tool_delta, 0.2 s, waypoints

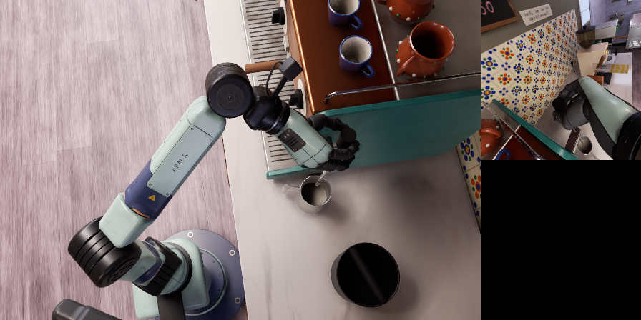R 176 768 263, 77 57 29, 35 0 -94, 20, tips 16 31 123, 21 64 124, 4 67 124, -13 63 121, -28 66 110. Camera 1296, -2 96 28, 100 2 0

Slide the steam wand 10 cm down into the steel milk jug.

R490500506500500500485t503531486i499482494m501488496r500494498l500498500
